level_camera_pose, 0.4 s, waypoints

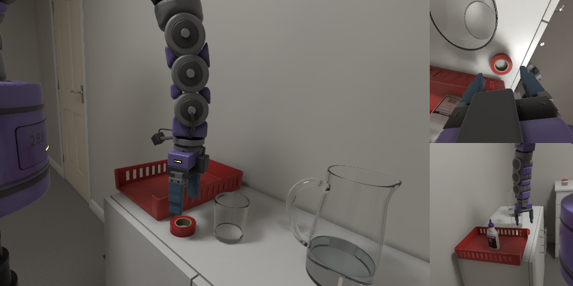R -49 256 495, -1 100 0, -31 0 -95, 80. Camera 1134, 2 23 97, 100 -8 0
R488564374499600500469500405080

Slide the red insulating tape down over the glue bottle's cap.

R488568373500600500469500405079
